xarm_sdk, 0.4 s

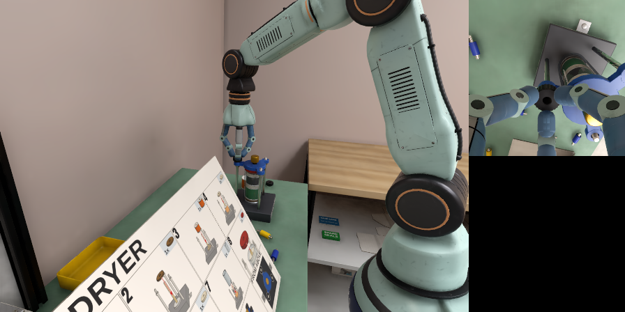R 388 -186 179, 0 0 -100, -97 22 0, 19, tips 0 -18 146, 15 8 146, -16 9 147. Base. Camera 203 543 448, 24 -91 -35, -96 -27 3
arm.set_servo_cartesian([388.0, -186.2, 178.8, -179.9, -0.2, -103.0])
arm.set_gripper_position(114)
arm.move_thumb(0.0, -17.6, 146.5)
arm.move_index(14.9, 8.2, 146.0)
arm.move_middle(-15.7, 8.6, 146.6)
base.move(0.0, 0.0, 0.0)

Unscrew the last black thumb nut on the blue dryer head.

arm.set_servo_cartesian([387.7, -186.1, 175.8, -180.2, 0.0, -54.0])
arm.set_gripper_position(120)
arm.move_index(15.5, 8.6, 146.6)
arm.move_middle(-15.9, 8.6, 146.5)
base.move(-0.2, -0.2, 0.0)
